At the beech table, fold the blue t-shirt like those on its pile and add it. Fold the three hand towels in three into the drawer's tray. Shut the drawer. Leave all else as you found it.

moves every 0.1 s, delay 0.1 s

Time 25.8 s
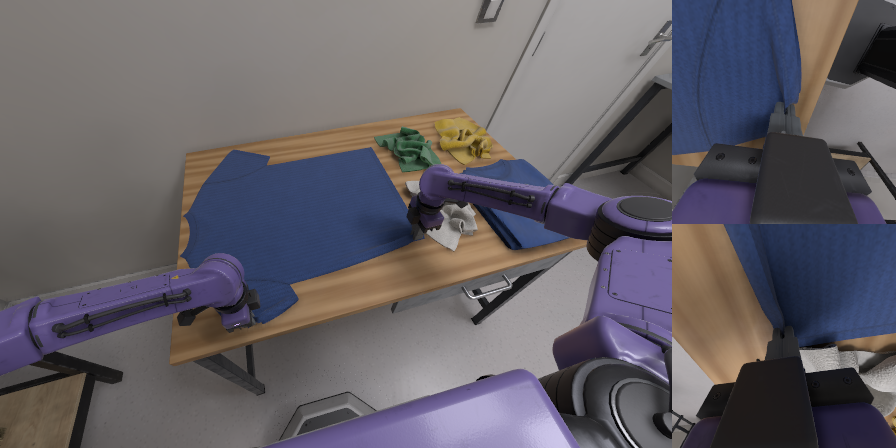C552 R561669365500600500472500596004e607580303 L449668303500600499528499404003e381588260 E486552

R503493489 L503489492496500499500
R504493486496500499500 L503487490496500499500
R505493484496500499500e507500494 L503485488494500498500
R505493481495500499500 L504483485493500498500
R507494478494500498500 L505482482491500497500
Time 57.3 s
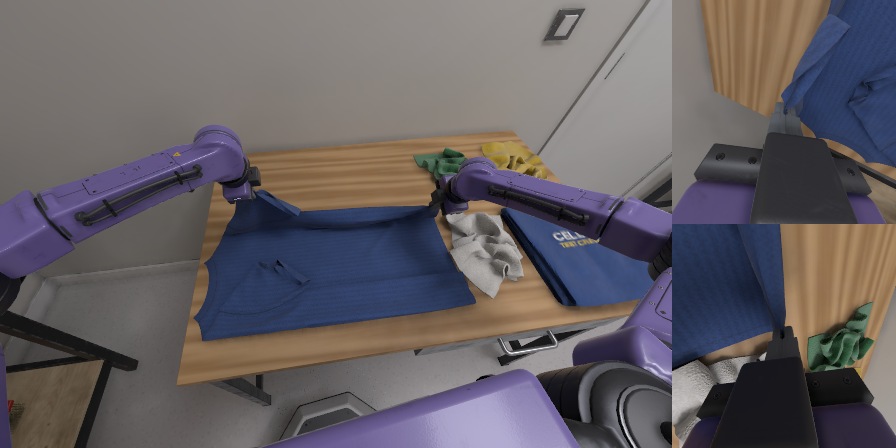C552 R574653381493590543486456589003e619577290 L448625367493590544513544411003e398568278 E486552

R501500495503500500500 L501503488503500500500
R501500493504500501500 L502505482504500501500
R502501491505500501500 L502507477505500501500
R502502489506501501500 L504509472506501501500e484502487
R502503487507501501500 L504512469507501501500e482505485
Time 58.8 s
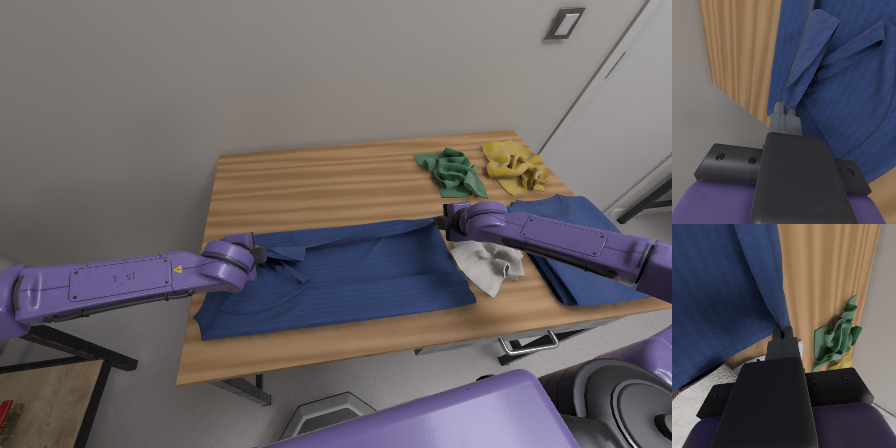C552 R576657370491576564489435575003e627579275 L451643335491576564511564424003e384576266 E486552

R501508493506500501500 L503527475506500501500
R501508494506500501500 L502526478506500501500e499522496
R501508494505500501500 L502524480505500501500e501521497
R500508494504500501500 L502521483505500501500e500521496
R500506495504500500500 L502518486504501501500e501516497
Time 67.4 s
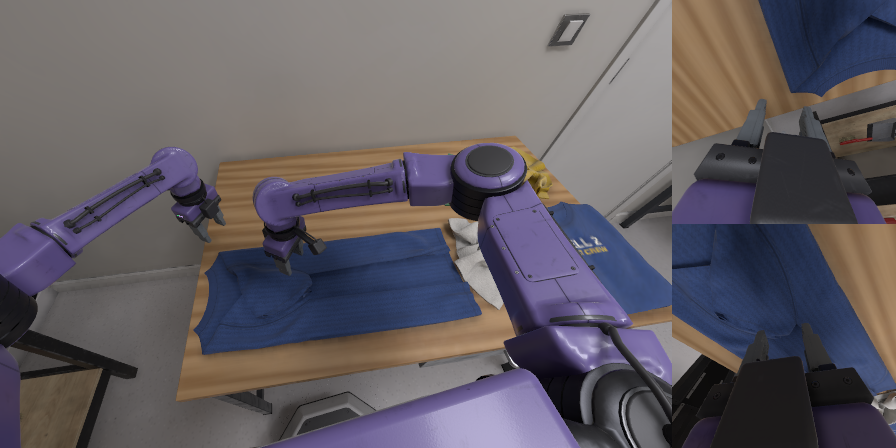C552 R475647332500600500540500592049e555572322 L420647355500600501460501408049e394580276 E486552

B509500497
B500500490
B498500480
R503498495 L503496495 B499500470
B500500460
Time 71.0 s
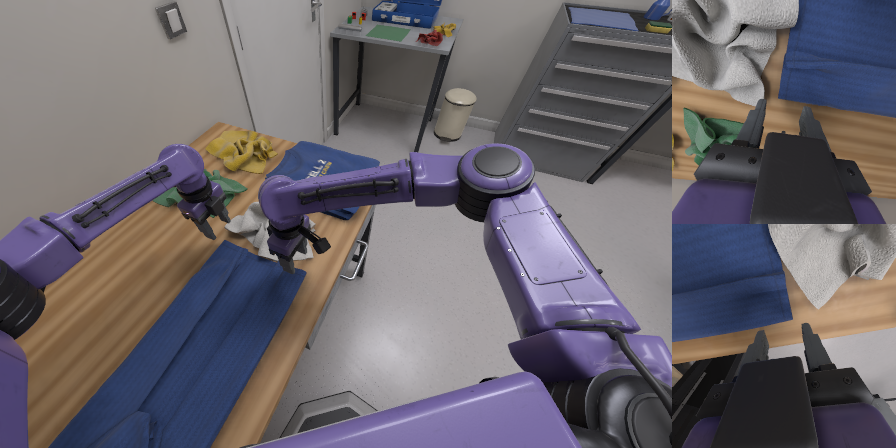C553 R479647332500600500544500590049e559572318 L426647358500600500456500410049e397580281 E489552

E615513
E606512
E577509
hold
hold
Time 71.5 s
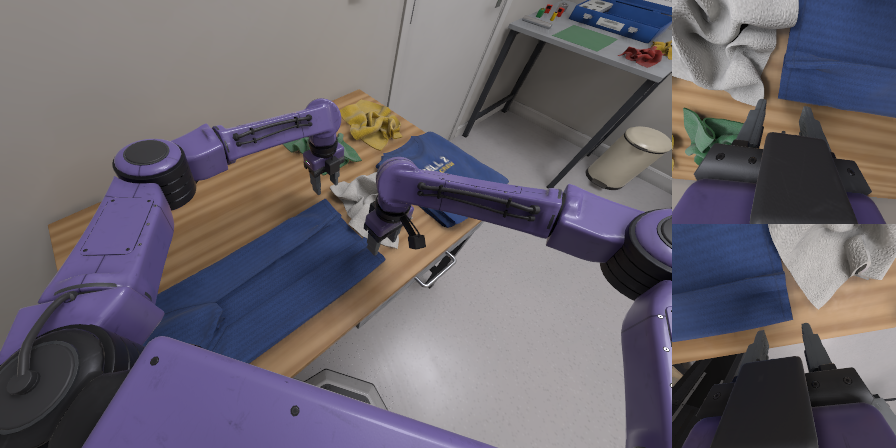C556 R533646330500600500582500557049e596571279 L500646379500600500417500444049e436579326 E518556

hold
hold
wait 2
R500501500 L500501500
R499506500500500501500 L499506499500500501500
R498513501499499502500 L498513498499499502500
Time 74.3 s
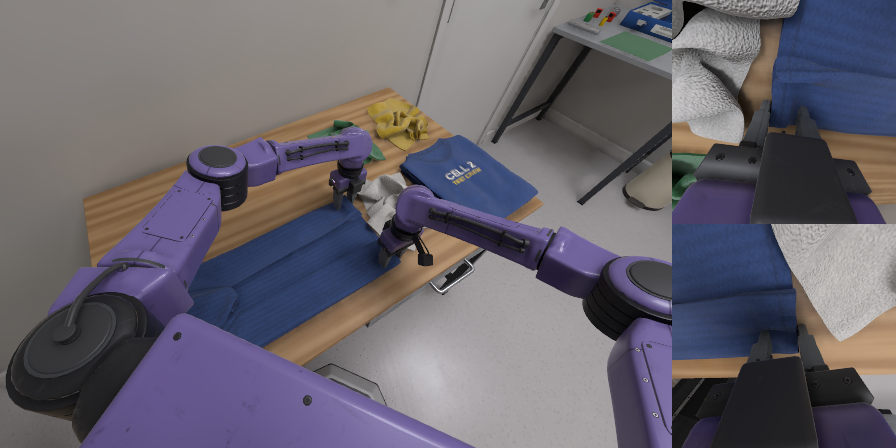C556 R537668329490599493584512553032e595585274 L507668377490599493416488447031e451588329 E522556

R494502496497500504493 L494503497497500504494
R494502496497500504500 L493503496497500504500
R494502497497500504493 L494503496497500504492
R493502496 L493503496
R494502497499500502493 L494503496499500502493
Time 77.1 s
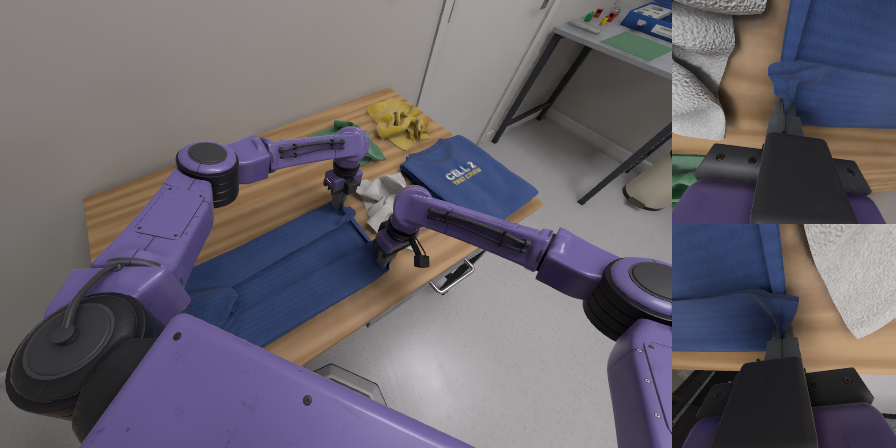C556 R533665326486599491583517553005e596586273 L503665374485599491417483448005e448587329 E522556

R500478500502500497500 L500478500502500497500
R501473500502500497500 L501473500502500497500
R501470500502500496500 L500469501502500497500
R502465501502500496500e503478500 L501465501502500497500
R503461501502500496500e502477499 L502461502502500496500
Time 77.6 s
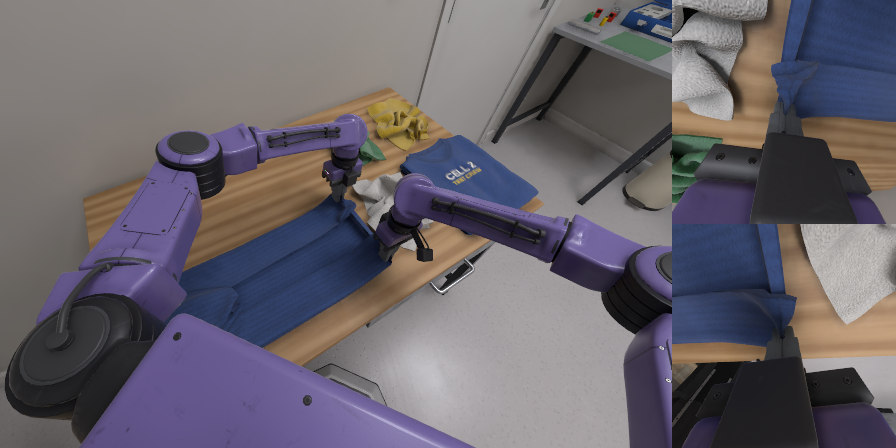C556 R533655326489599494584512553005e597579274 L503655374489599493416487447005e443582330 E522556

R504459502502500496500e503478498 L504459502502500496500
R505458502502500496500 L505458503502500496500e491484500
R505460503502500496500 L506460503502500496500
R506462503502500496500 L506461504502500497500
R507464504 L507464504502499497500
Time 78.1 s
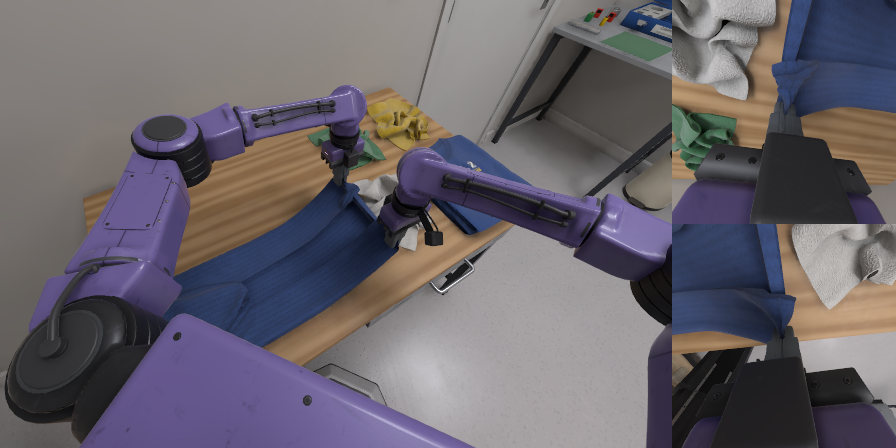C556 R534640327494600497584507553005e598570273 L504640375494600496415493447005e439575330 E522556

R508465505501500497500 L508465505502500497500
R510467506502500497500 L510467506502500497500
R511467507502500496500 L511467507502500497500e505488499
R511469507502500496500e500484496 L511468507502500497500e507490500
R511469507502500496500 L511469507502500497500e508491500
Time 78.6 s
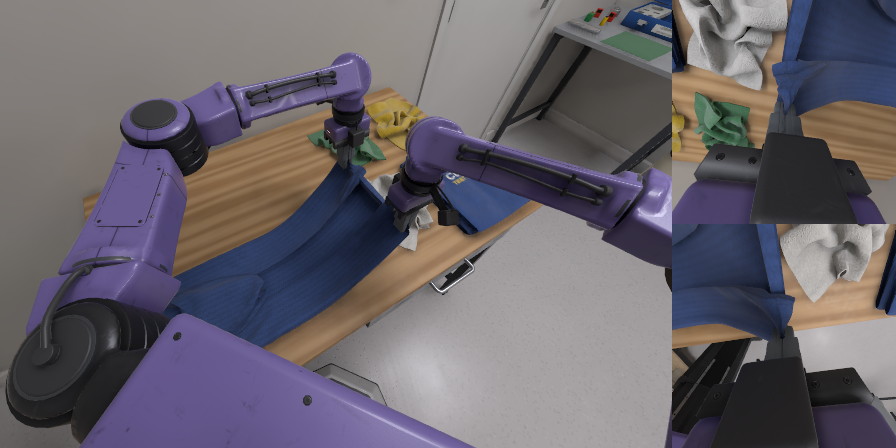C556 R538625330499600499585501553005e598560271 L508625377499600499415498447005e439568330 E522556

R510471507502500497500 L511471506502500497500
R509473506502500497500 L510473506503500497500
R508475504502500497500 L507475505503500497500
R505476502502500496500 L504476503503500496500
R499478499502500496500 L499478500502500496500
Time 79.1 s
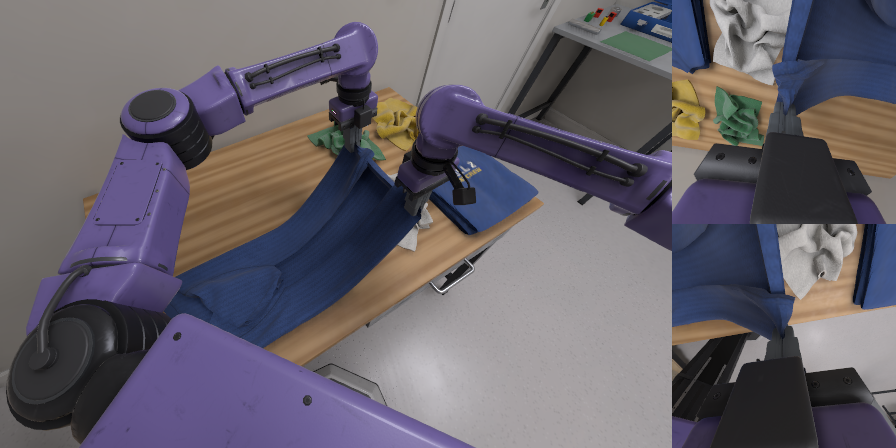C556 R542614332503600502584496553005e597554270 L512614380503600502415503447005e442565330 E522556

R493479496502500496500e493486498 L494479496502499496500
R486480491503500495500e491486499 L487479492502500496500
R481481488503500495500 L481480488503500495500
R476483484503500495500 L475482484503500495500
R473485482503500496500 L472485482503500495500
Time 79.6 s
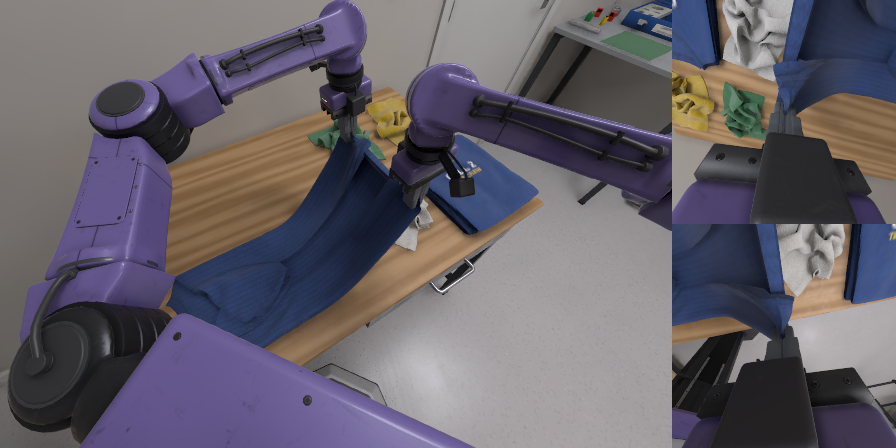C556 R538605330509599506584489553005e594548269 L508605377509599506416510447005e435561328 E522556

R471490481503500496500 L470490481502500496500e458504489
R471494481502500496500 L471494481502500496500e459505487
R470497480502500496500 L470498480502500496500e459506485
R468499479502500496500 L468499480502500496500e458507482
R466499478502500496500 L466500478502500496500
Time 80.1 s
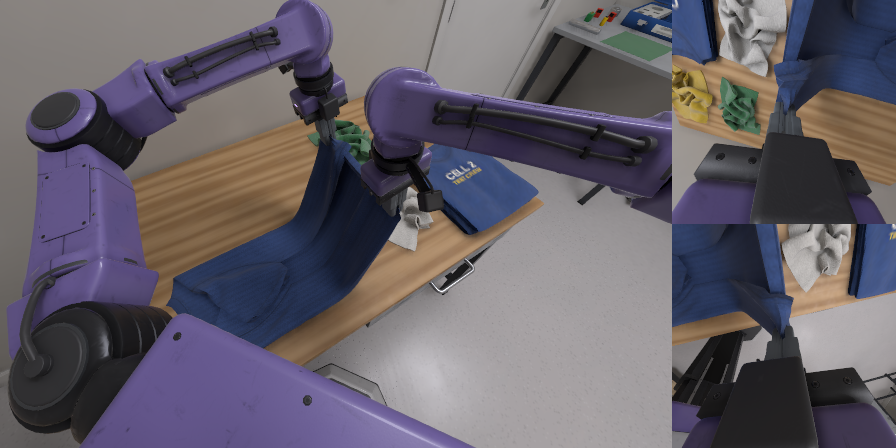C556 R526602322515599509583483552005e587541269 L496602370515598510417518448005e418562324 E522556

R465500477502500496500e474489503 L464500477502500497500
R465500478502500496500e473489503 L464501477502500497500
R467500478503500497500e473490502 L466500478502500497500
R470501480503500497500e474490501 L469501480501500497500
R472503481502500497500e474492501 L471503481501500497500
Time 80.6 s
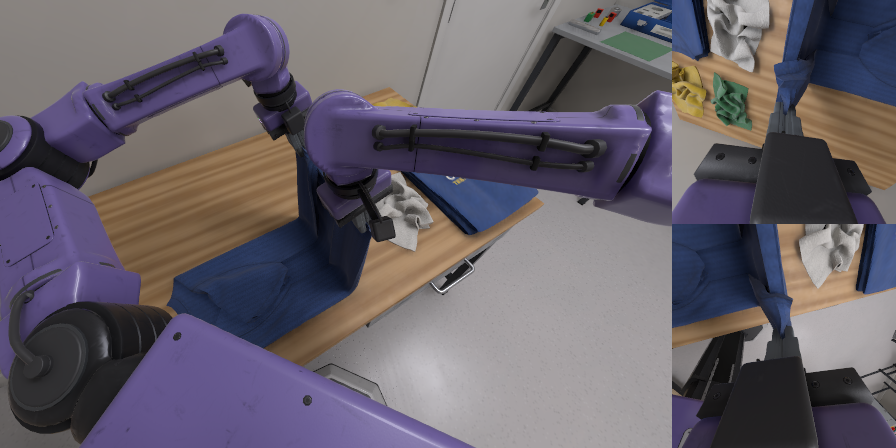C556 R512602314520597512582477552005e577536270 L483602361520597513418524448005e402565315 E522556

R474505483502500497500e474494501 L473505483501500497500
R475508484501500497500e475496501 L475508484502500497500
R478509486502500497500e477498501 L478510486
R481510487 L481511487501500498500
R484510489502500498500 L484510489501500498500
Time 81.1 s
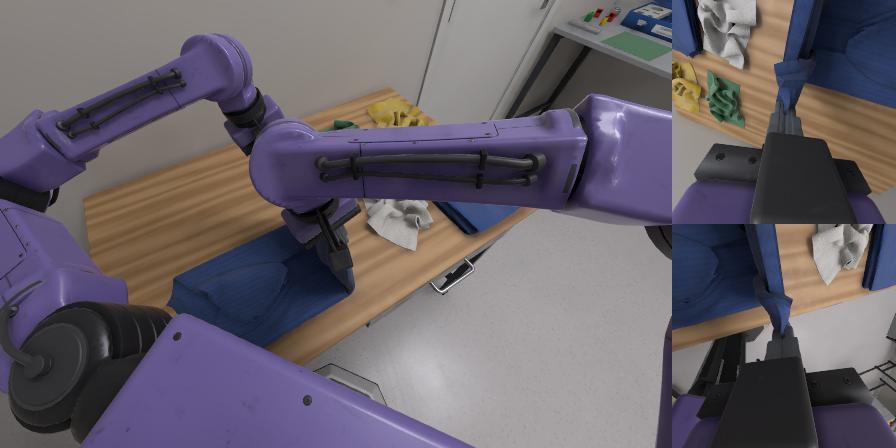C556 R502605307524596515581472551004e567534271 L472604355524596515419528449005e390569304 E522556

R487509491 L487509491501500498500
R489508493501500499500 L489508493501500498500
R492506495501500499500 L491506495
R495504496 L495504497
R498502498 L498502498
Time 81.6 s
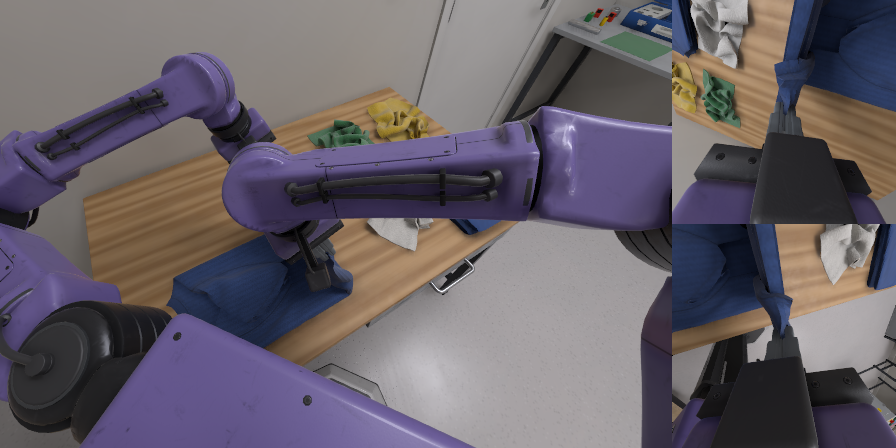C556 R497608304526595516581469551004e561534271 L467608352526595516419531449005e385571297 E522556

hold
hold
hold
hold
hold
hold
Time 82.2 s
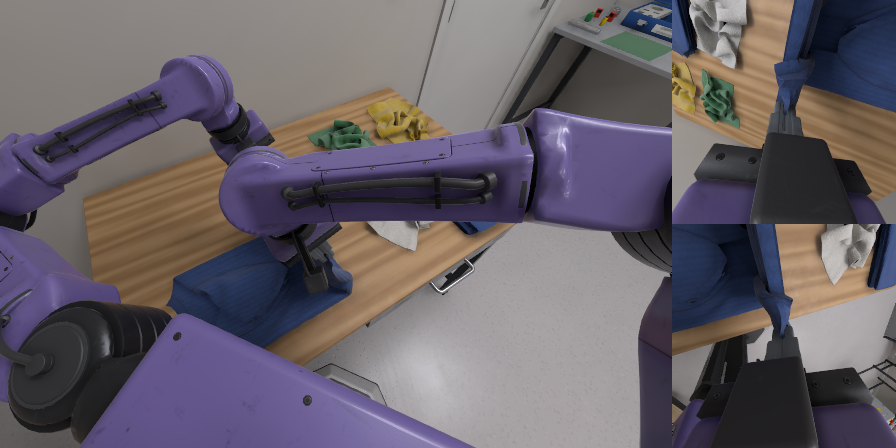C556 R497608304526595517580469551004e560534271 L467608351526595516419531449005e384572296 E522556

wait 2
R501500500 L501500500
L502500501 B500500502
B500500503
R502500500500501500500 L502499501 B500500505
L503499500501501500500 B500500506
R503499499 L504499500 B500500508
R504499499500501499500 L505500501 B500500508
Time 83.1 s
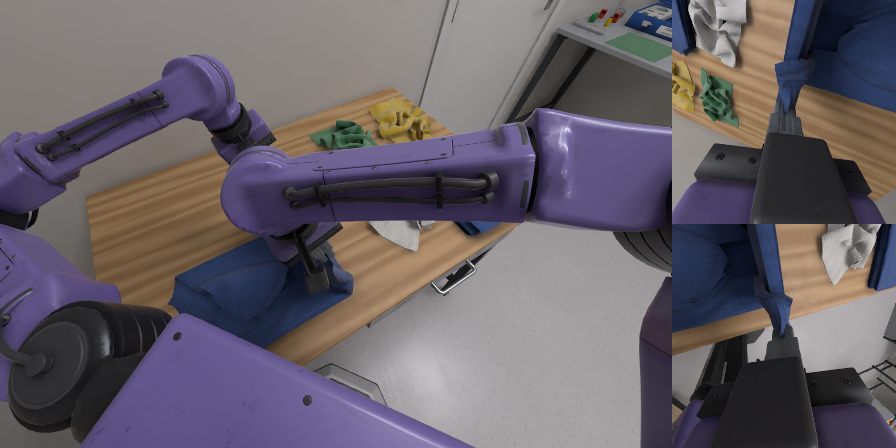C556 R497609304526595517581469550004e560534271 L467608352526595516419531449005e384572297 E522556

R505499499500502499500 L507500501500501500500 B500500509
R506500500 L509500502500502500500 B500500510
R506500500500502500500 L510500502 B500500512
R507500500500502500500 L511500502500503499500 B500500512
R508500499500503500500 L512500502 B500500513
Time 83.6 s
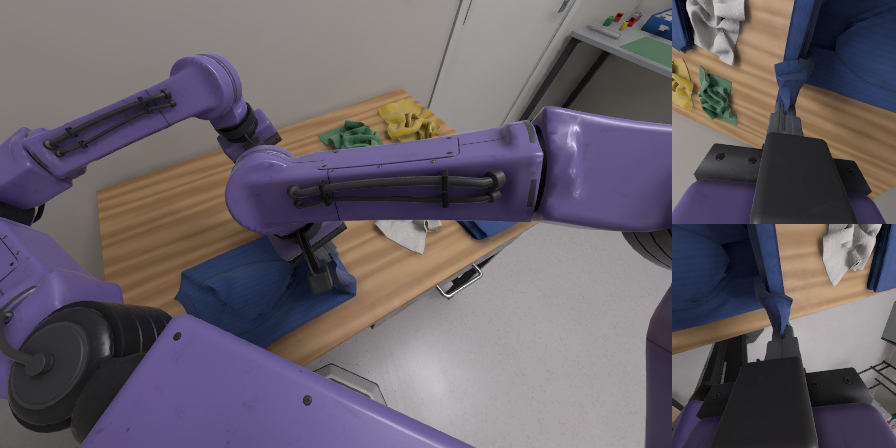C556 R499608304527595516582469549004e561533271 L470608352526595516418531451005e386571299 E522556

R509500499500503500500 L513499502500503499500 B500500514
R509500499500503500500 L515499503500503500500 B500500516
R510500499500503500500e509500500 L516499503500504500500 B500500516
R511500499500504500500 L517500503501504500500 B500500517
R512500499500504500500 L518500502501504500500 B500500518
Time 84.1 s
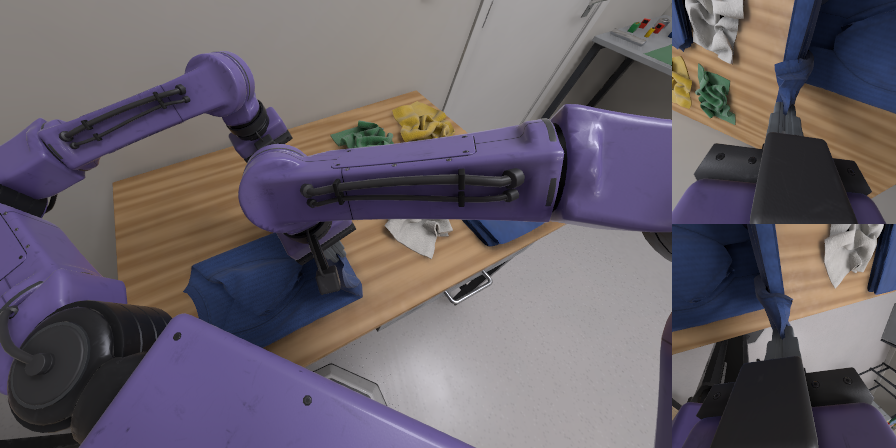C556 R502608304527595515584469545004e564532270 L476608353527595514416531455005e389570303 E522556

R512500499500504500500 L519500502501504500500 B500500519
R513499498500504500500 L520500502500504500500 B500500520
R514500498500505499500 L522500502500504499500 B500500521
R515500498500505499500 L523500502500504499500 B500500522
R515500498500505499500 L524499502500505499500 B500500522
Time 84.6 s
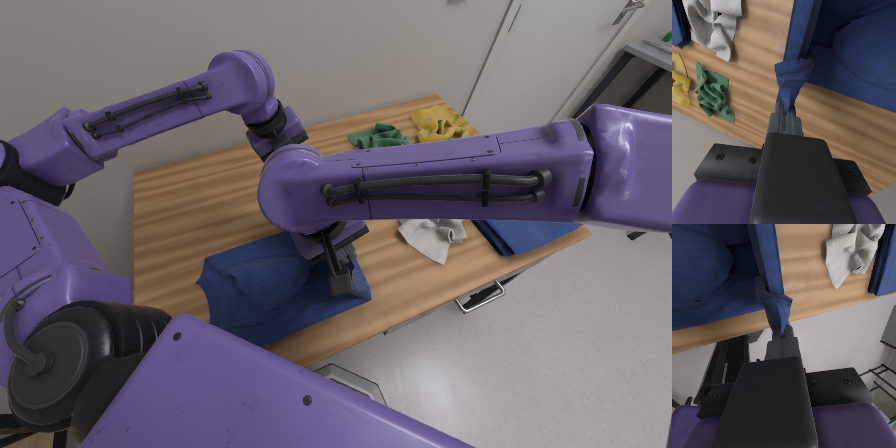C556 R507609303528595514586469541004e567531270 L482609354527595513414531459005e394568308 E522556

R515500497500505500500 L525499501500505500500e518499516 B500500522
R516499497500505500500 L526499501500505500500 B500500523
R517499497500506500500e514499496 L527500500500505500500 B500500524
R517500496500506500500 L527499501501505499500 B500500525
R517500496500506500500 L528500500501506499500 B500500525
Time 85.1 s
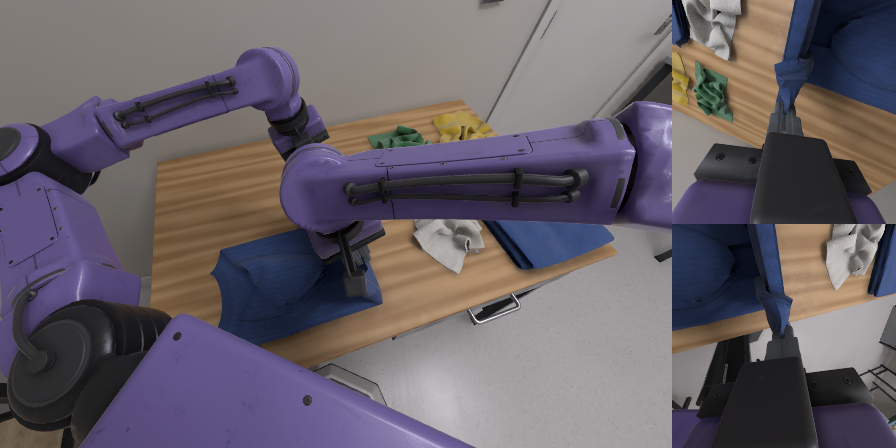C556 R513609302529595512588469535004e571530268 L492608355528595511411530465005e401567314 E522556

R517500495499506499500 L528500500501506499500 B500500525
R518499495499506499500 L529500498500506500500 B500500526
R518500495500506499500 L530500498500506500500 B500500526
R518500494500506500500 L530499498500506500500 B500500527
R518500494500507500500e515498493 L531499497500506499500e525500513 B500500526
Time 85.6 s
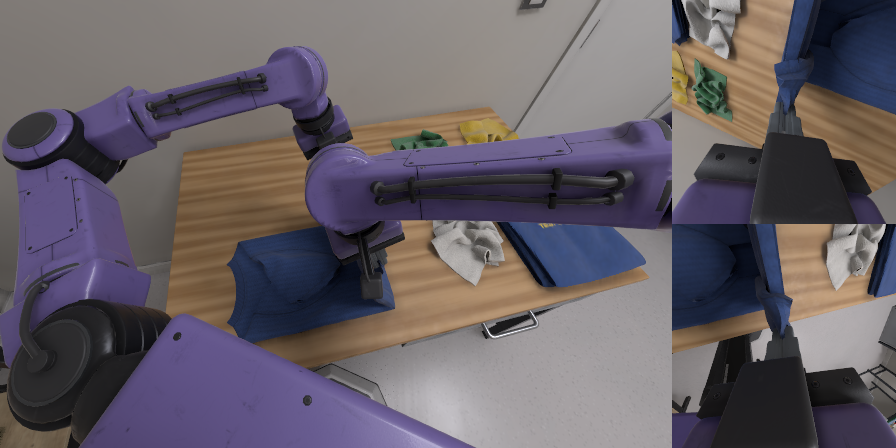C556 R520608300530595508591469527004e577529265 L505608354529595509409531474005e410566321 E522556

R518500493500507500500 L531499497500506499500e525502512 B500500527
R519500493500507500500 L532500496500507499500 B500500527
R519500493500506500500 L531500496500507500500 B500500528
R519499493500507500500 L531500494500507500500 B500500527
R519499492499507499500 L531500494501506500500 B500500527
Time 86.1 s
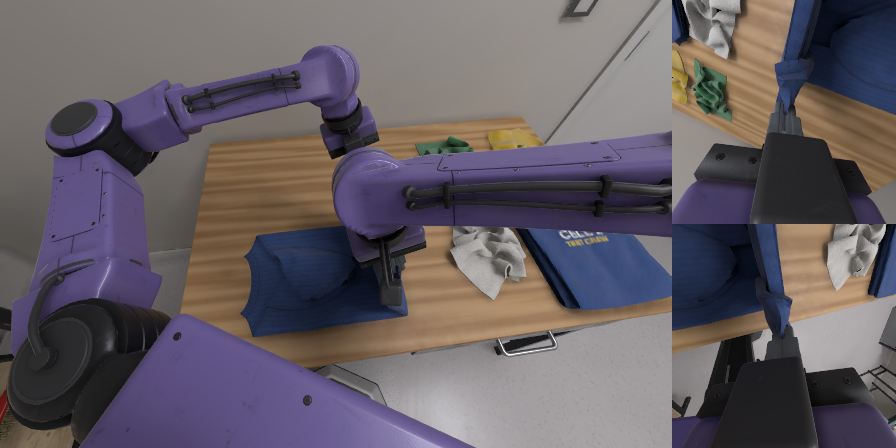C556 R528609298530595506593469518004e583527261 L517608353530595505407531482005e421566325 E522556

R519499491500507499500 L532499493501506499500 B500500527
R518500491500507499500e514498491 L532499493501507499500 B500500527
R518500491500507500500e515499490 L532500492500507499500 B500500527
R518500491500506500500e515499490 L531500492500507499500 B500500527
R518500490500507500500e514498489 L531500491500506500500 B500500527
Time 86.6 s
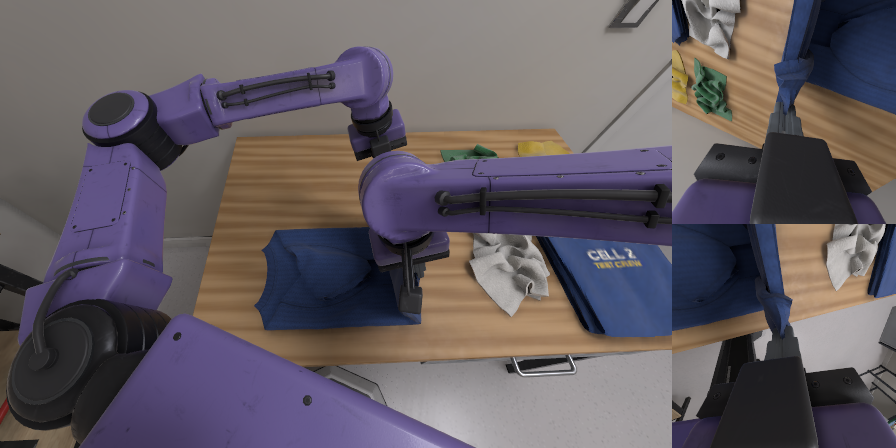C556 R535608294531595503595469509004e588526257 L530608350531595503405531491005e432565328 E522556

R517500490500506500500 L531499491500506500500 B500500526
R517500489499507499500 L530499490500506500500e530502503 B500500526
R517500489499507499500 L530500490500507499500 B500500525
R516500489499507499500 L529500489500507499500 B500500525
R516499489500506500500 L528500489500506499500 B500500524
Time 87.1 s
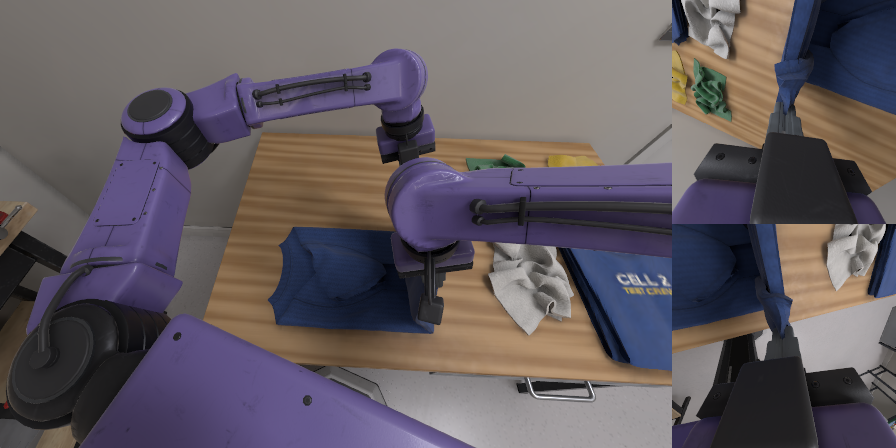C556 R542609290531595500595469500004e593525253 L542608347530595500405530500005e443565330 E522556

R515499489500506500500 L528500489500506499500 B500500524
R515499489500506500500 L527500488501506500500 B500500524
R514500489500506500500 L527499488501506500500e527503498 B500500523
R514500489500506500500 L525499488500506500500e524501497 B500500522
R513500489500506500500 L525499488500505499500e524503497 B500500521
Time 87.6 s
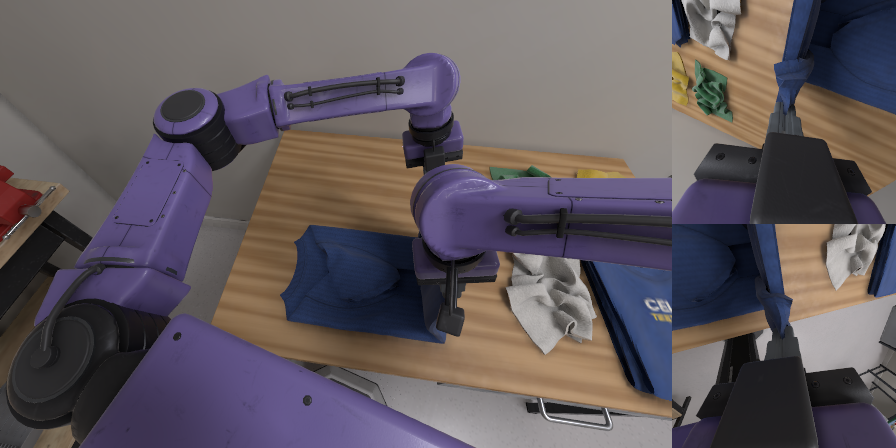C556 R548608286531595497595469492004e598524247 L553608342530595497405530509005e454565329 E522556

R513500489500506499500 L524500488500505499500 B500500521
R512500489500506499500e510501489 L523500487500505499500 B500500520
R512500489500505499500 L522500488500505499500 B500500519
R511500490499505500500 L521500488500505499500 B500500518
R511500490499505500500 L521499488500505500500 B500500518
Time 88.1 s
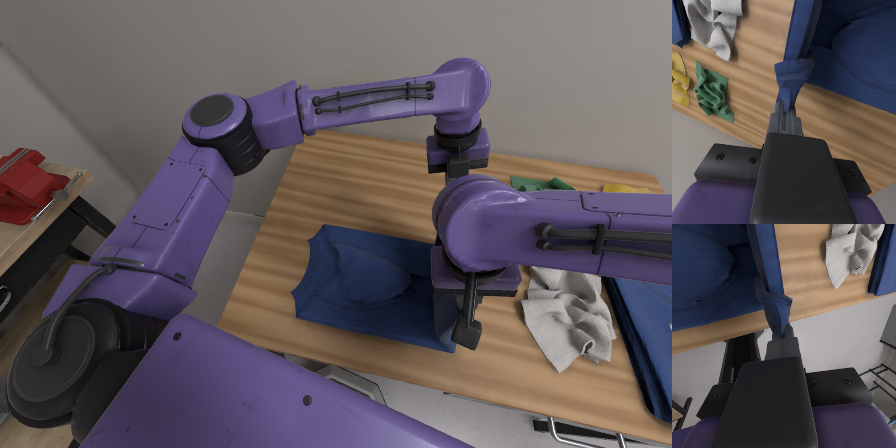C556 R553608282531595495594469484004e602524242 L563608337530595495406531516005e463565328 E522556

R510500490499505500500 L519499488500505500500 B500500517
R510500490500504500500 L518499489500504500500 B500500515
R509499491500504500500 L517500489501504499500 B500500514
R509499491500504500500 L517500489500504499500 B500500513
R508499492500504499500 L515500490500504499500 B500500513
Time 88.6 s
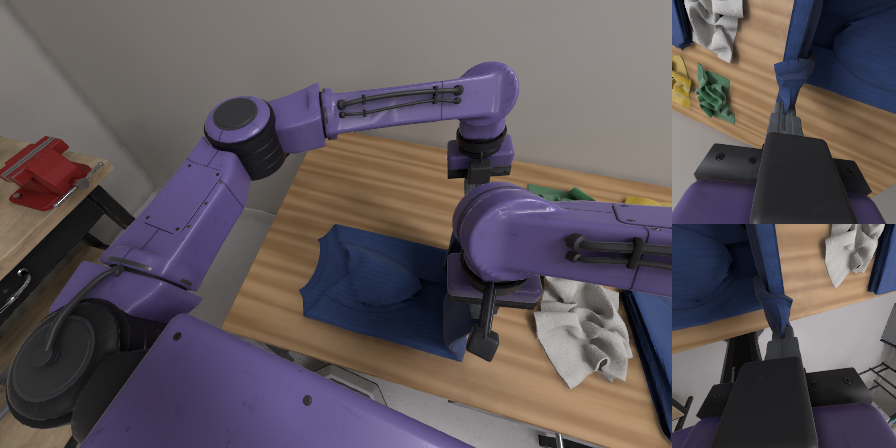C556 R557608278530595493593469478004e605524238 L570608333530595493407531522005e471565325 E522556

R507500492500504499500 L514500491500503500500 B500500512
R506500493 L512500491500503500500e514504495 B500500511
R505500493500503500500 L511500492500503500500 B500500509
R505500493500503500500 L511500492 B500500508
R505500494500503500500e507504494 L510500493500502500500 B500500507
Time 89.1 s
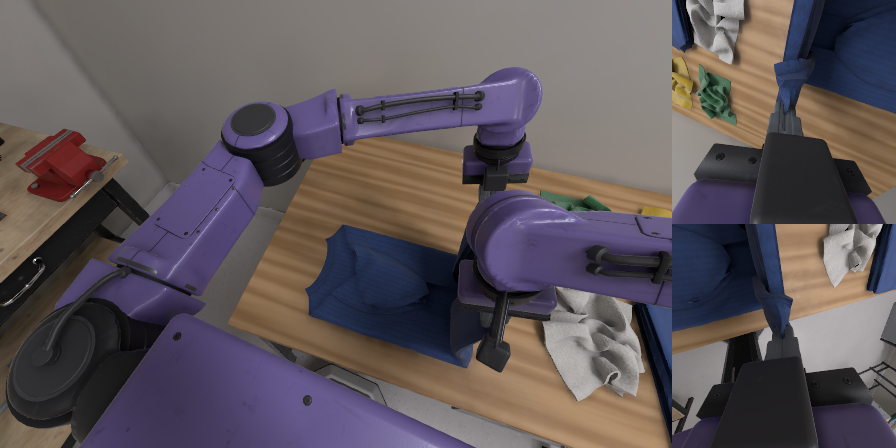C556 R560609275530595491591469474004e607524234 L576608329530595491409531526005e477566323 E522556

R504500495e506504495 L509499493500502500500 B500500506
R504500495500502500500e505503495 L507499495500502499500 B500500504
R503500496 L506499495500502499500 B500500503
R502500496500502500500 L505500496 B500500502
R502500497 L504500497500501500500
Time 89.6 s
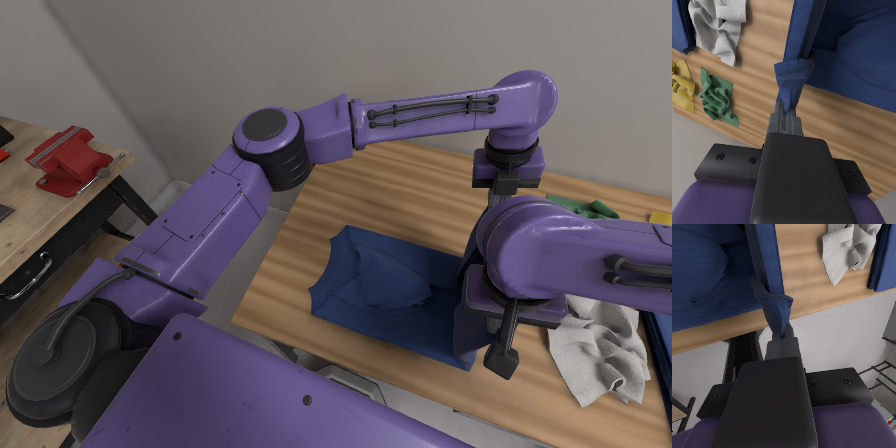C556 R562609273530595491591469471004e609525232 L579608326529595490409531529005e480566321 E522556

L503500498
L503500498
R501499499
hold
hold
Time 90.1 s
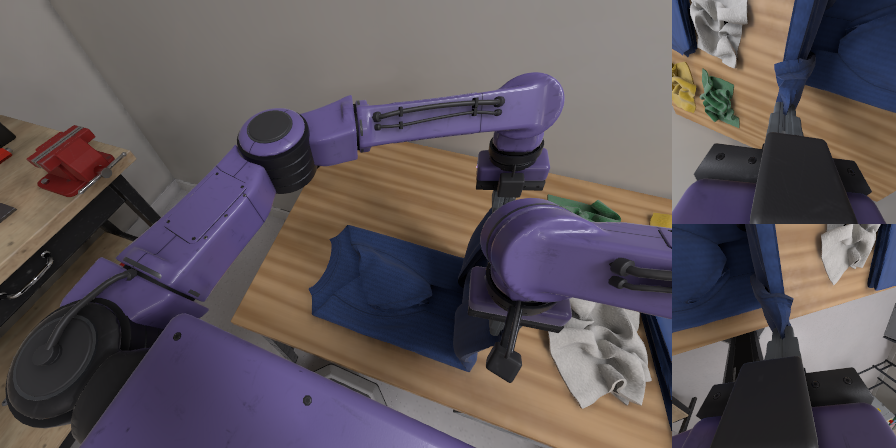C556 R563609272529595490590469470004e609525231 L581609325529595490410531530005e482566320 E522556

hold
hold
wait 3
E492500
E468502
E436505
